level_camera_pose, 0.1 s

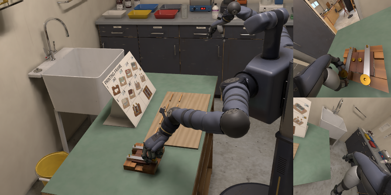R 365 672 1830, 0 100 0, -66 0 76, 96, tips 15 -12 123, 21 106 124, 4 106 125, -13 107 122, -28 104 102. L -45 908 1062, -1 100 1, 93 0 36, 33, tips 15 -23 125, 24 -71 126, 6 -71 125, -10 -40 66, -22 -39 60. Base. Camera 966, -4 50 87, 100 8 0
R591668707500600500434500576096t500500500i500500500m500500500r500500500l500500500 L489727515499600501593500536033t500500500i500500500m500500500r500500500l500500500 B500500500

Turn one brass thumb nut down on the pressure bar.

R591668708 L489728516500600500585500552033r500501499
